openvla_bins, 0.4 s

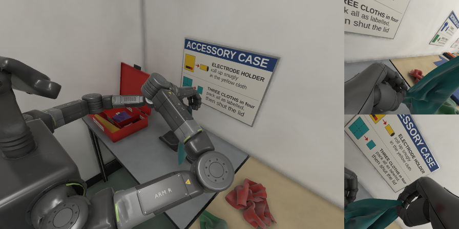R 77 -27 704, 42 70 58, 59 -69 42, 0, tips 16 43 122, 21 56 124, 4 55 124, -13 53 122, -28 55 109. L 50 64 857, 33 85 -41, -92 17 -36, 0, tips 14 -47 121, 21 -56 125, 4 -55 124, -12 -52 121, -28 -54 109. Base. Camera 1559, 5 -83 -55

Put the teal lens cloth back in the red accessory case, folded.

128 128 128 129 126 128 0 129 135 124 127 124 126 128 126 127 128 128 128 128 128 128 125 126 129 132 127 127 0 129 126 128 127 130 127 128 129 128 128 128 128 128 128 128 128 128 128
